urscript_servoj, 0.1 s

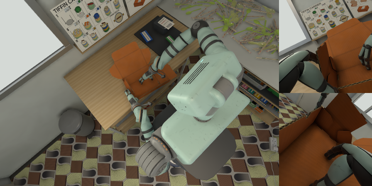R joints 81 49 -107 103 57 -19 33, 437 -73 774, 1 1 -100, 39 92 1, 73, tips 13 -3 104, 18 82 105, 3 82 105. L joints -12 1 -25 127 -1 -50 46, 404 83 837, 46 -35 -81, -89 -14 -44, 81, tips 13 10 103, 17 -87 105, 3 -88 105. Torso joints 242. Base. Camera 67 208 1764, 32 -17 -93, -66 -75 -9
servoj([1.4132, 0.8532, -1.8609, 1.7916, 0.9970, -0.3320, 0.5842]) # right
rq_move(25) # right
set_thumb([0.013, -0.003, 0.104]) # right
set_index([0.018, 0.082, 0.105]) # right
set_middle([0.003, 0.082, 0.105]) # right
servoj([-0.2013, 0.0236, -0.4301, 2.2250, -0.0213, -0.8760, 0.8024]) # left
rq_move(0) # left
set_thumb([0.013, 0.010, 0.103]) # left
set_index([0.017, -0.087, 0.105]) # left
set_middle([0.003, -0.088, 0.105]) # left
set_torso([0.242])
set_base([0.000, 0.000, 0.0000])

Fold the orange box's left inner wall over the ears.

servoj([1.4156, 0.8335, -1.8786, 1.7707, 1.0112, -0.3245, 0.5758]) # right
rq_move(26) # right
set_thumb([0.014, 0.000, 0.105]) # right
set_middle([0.004, 0.088, 0.106]) # right
servoj([-0.1598, 0.0527, -0.4674, 2.2212, -0.0441, -0.9265, 0.8314]) # left
set_thumb([0.013, 0.007, 0.104]) # left
set_index([0.018, -0.088, 0.105]) # left
set_middle([0.004, -0.088, 0.106]) # left
set_base([0.000, 0.000, -0.0002])
